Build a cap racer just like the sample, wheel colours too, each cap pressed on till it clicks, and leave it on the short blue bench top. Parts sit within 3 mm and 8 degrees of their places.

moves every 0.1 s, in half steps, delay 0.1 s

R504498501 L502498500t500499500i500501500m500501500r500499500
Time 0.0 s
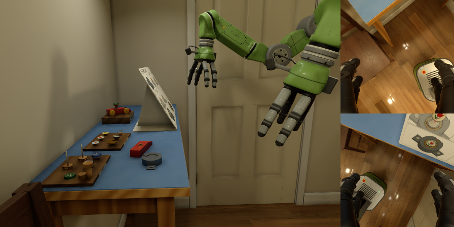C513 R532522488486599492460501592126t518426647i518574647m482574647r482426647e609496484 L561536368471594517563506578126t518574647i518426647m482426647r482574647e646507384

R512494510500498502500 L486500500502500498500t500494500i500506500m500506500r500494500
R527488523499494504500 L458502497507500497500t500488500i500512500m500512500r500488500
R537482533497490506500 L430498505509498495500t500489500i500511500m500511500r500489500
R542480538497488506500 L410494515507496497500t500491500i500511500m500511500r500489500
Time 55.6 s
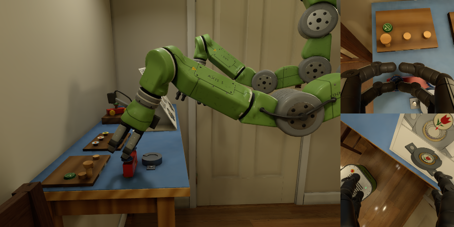C513 R522541497475595484440498580126t518426647i518574647m482574647r482426647e597521480 L465555383450587505511500599003t518509631i518491630m482490630r482509631e569528372

L502518498
L504526499r500501501
L504534499
L502542498m500500502r500501502
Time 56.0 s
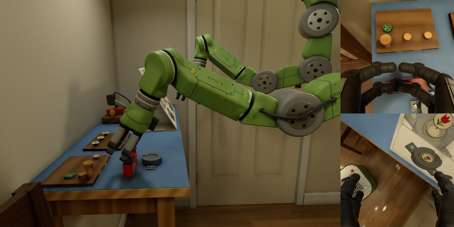C513 R522541497475595484440498580126t518426647i518574647m482574647r482426647e597521480 L465556383450586505511500599003t518509631i518491630m482491629r482509629e568528372

L502548498
L505554497m500499504r500501504
L505554497m500499505r500502505
Lm500499506r500502506
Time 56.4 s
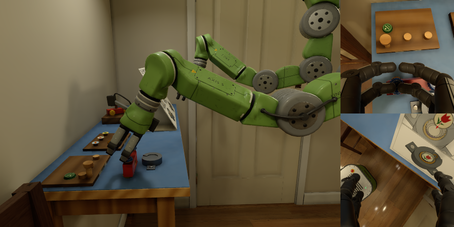C513 R523540498474595483440498580126t518426647i518574647m482574647r482426647e597521480 L465556383449586505511500599003t518509631i518491630m482491627r482509627e568528372

hold
Lm500499507r500502507
L505552497m500499507
L504540499m500498508r500503508
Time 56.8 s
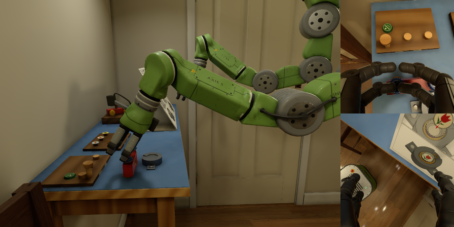C513 R523540498474595483440498580126t518426647i518574647m482574647r482426647e597521480 L465556383449586505511500599003t518509631i518491630m482491629r482509629e568528372

L502524498
L502508498
L503494505500502500500
L506486525500506502500r500504504
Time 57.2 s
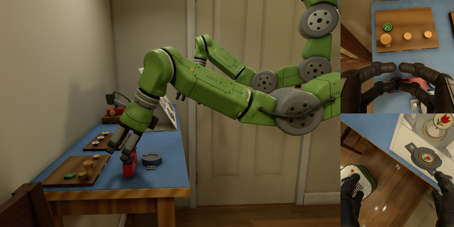C513 R522541497475595484440498580126t518426647i518574647m482574647r482426647e597521480 L465555383451587505511500599003t518509631i518491630m482492632r482508632e568527372

L510484550502510502500m500496502
L513488565502512502500m500499499r500500498
L515492567500512502500m500501496r500498496
L511496555500510500500m500502496r500498496e497504518
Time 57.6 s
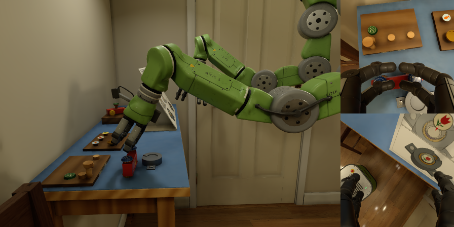C513 R522541497475595484440498580126t518426647i518574647m482574647r482426647e597521480 L467553396451587509519500598003t518509631i518491630m482489634r482511633e568526376

L508498538500508500500
L503500519
Lr500500499
hold
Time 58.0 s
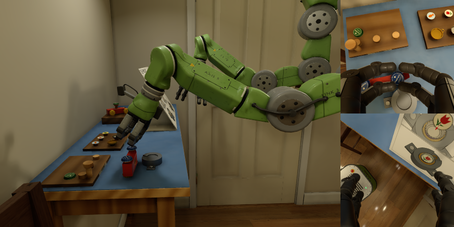C513 R522541497475595484440498580126t518426647i518574647m482574647r482426647e597521480 L468553401451587511522501597003t518509631i518491630m482491631r482509631e568527378

hold
hold
L491508503
L483516507
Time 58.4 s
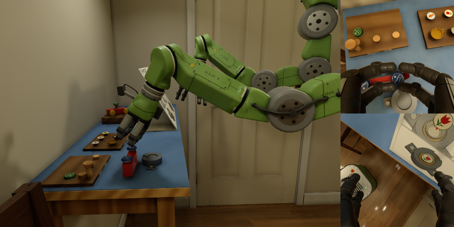C513 R522541497475595484440498580126t518426647i518574647m482574647r482426647e597521480 L467553401451587511522500597003t518509631i518491630m482491631r482509630e568527378

L487518506
L498516502
L504518499
L504526499m500499501r500500501
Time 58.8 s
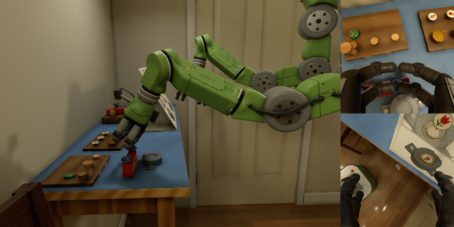C513 R522541497475595484440498580126t518426647i518574647m482574647r482426647e597521480 L465556402451586511522500597003t518509631i518491630m482491630r482509630e566527378

L502534498
L502540498
L503548496500502498500r500501503
L503554496m500500504
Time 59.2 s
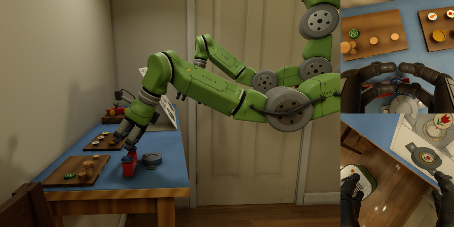C513 R522540498475595484440498580126t518426647i518574647m482574647r482426647e597521480 L465556402450586512523500597003t518509631i518491630m482490628r482509628e566527378

L503556496r500501505
Lm500500505r500502505
Lm500500506r500502506
Lr500502507
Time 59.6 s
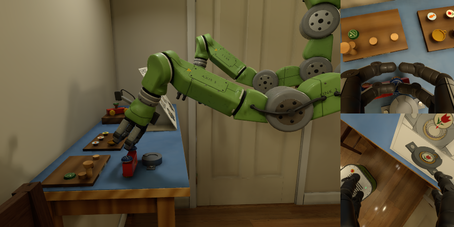C513 R523540498474595484440498580126t518426647i518574647m482574647r482426647e597521480 L465556402451586512523500597003t518509631i518491630m482490628r482509628e566527378

L505552497m500499507
L505536497m500499507r500502507
L503518496500498498500t500504500i500497500m500495507r500507507
L503500496500496502500t500509500i500491500m500488506r500514506
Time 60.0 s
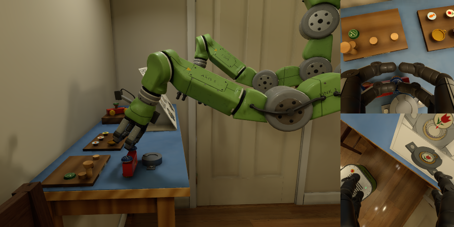C513 R522541498475595484440498580126t518426647i518574647m482574647r482426647e597521480 L465556402452587511523500597004t518510631i518490630m482491631r482509631e566527378

L505484497501494506500t500514499i500486500m500479504r500523504
L509478493502492511500t500516501i500483500m500470502r500531502
L516480487502492511500t500516503i500482505m500473502r500528502
L519486485502490511500t500514509i500482512m500484508r500516508
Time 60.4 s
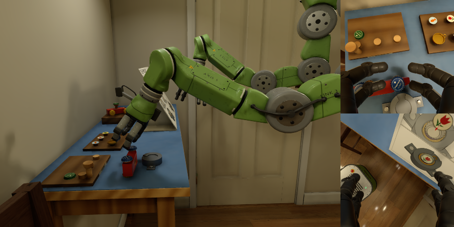C513 R521541497475595484440498580126t518426647i518574647m482574647r482426647e597521480 L466553401447584509518500598041t518529632i518472632m482464635r482538635e570528377

L517490485500490510500t500518515i500481515m500489512r500510512
L517494485500490510500t500517511i500482510m500490509r500509509
L515494484500490510500t500517505i500483504m500488504r500511504
L515492484500490510500t500516501i500484501m500485501r500514501
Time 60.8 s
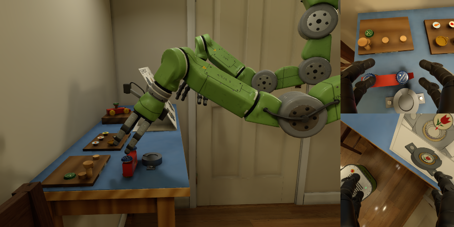C513 R522541497475595484440498580126t518426647i518574647m482574647r482426647e597521480 L469551398441581506511500599082t518549646i518451646m482450646r482551646e574530376

L517492485500490510500t500518500i500483500m500483500r500516500
L517492485501490508500t500516500i500483500m500483500r500516500
L516492487501490508500t500509500r500511500
L514492486501490508500t500506500
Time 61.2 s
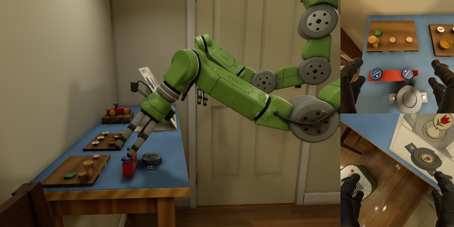C513 R522541497475595484440498580126t518426647i518574647m482574647r482426647e597521480 L472549394435576501503500600126t518571647i518427646m482427646r482573646e581533375

L513494486501492508500
L508496491
L505498497500498502500
hold
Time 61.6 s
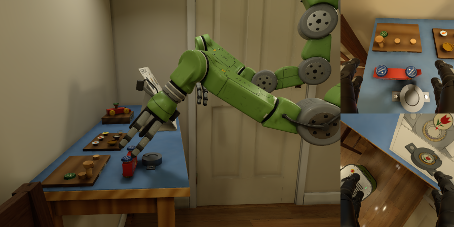C513 R522541497475595484440498580126t518426647i518574647m482574647r482426647e597521480 L474548392432573499499500600126t518575647i518426647m482426646r482574647e584534374

hold
L494514501501502506500
L486528502500504512500
L484536499500504512500
